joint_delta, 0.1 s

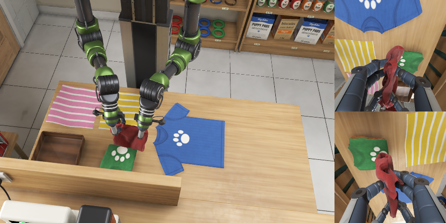R joints -30 -4 111 -10 -71 -147, 438 -2 210, -7 17 -98, -100 -3 7, 0, tips 0 -6 142, 12 11 146, -12 10 146. L joints -18 -10 116 -4 -69 -158, 436 91 210, -5 -17 -98, 100 1 -6, 3, tips 0 9 143, 12 -11 146, -12 -10 145. Torso joints 788. Base. Camera 1077 272 1356, -55 -6 -83, -17 99 4

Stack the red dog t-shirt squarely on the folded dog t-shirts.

R526480518524481484500t500513494i500487494m500487494 L473511488508476510497t500484492i500514494m500513495 B500500500
